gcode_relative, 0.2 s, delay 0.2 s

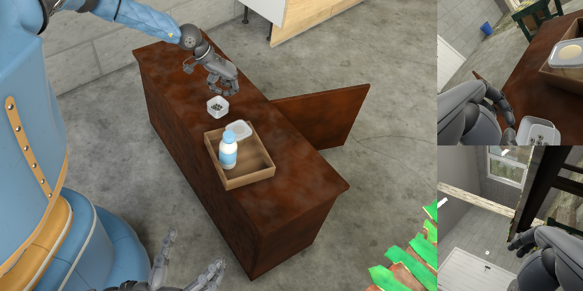R 449 59 607, 25 90 36, 96 -27 0, 90, tips 16 -7 124, 28 100 125, 6 100 125, -17 100 121. L 341 630 463, -1 0 -100, -97 -26 1, 0, tips 17 -34 108, 25 -54 109, 6 -44 65, -13 -42 59. Camera 563 -185 1257, -17 60 -78, 96 29 1

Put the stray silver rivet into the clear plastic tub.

T1 G91 G1 X0.0 Y0.1 Z0.0 A0.0 B0.0 C0.0 S90.0
T2 G91 G1 X-1.9 Y-2.0 Z-5.9 A0.1 B-0.1 C-0.6 S0.0
